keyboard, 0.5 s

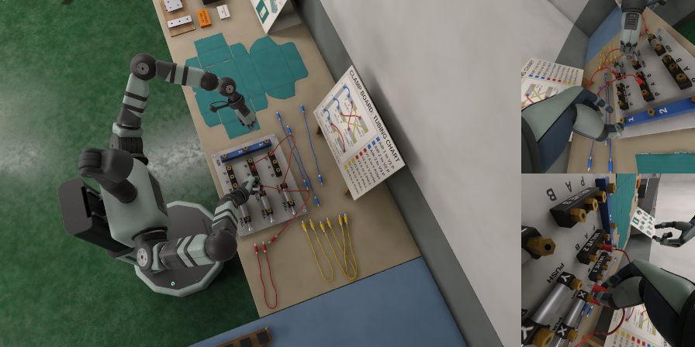R -61 1508 483, 68 73 2, -3 0 100, 3, tips 14 28 105, 13 50 106, 6 37 55, -8 35 49. L -113 1426 716, -1 100 0, -73 0 68, 13, tips 12 -21 104, 13 -58 105, 6 -37 62, -9 -34 56. Base. Camera 2408, -4 94 34, 100 4 0

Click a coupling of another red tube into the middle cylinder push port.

R> d1 f1 x3
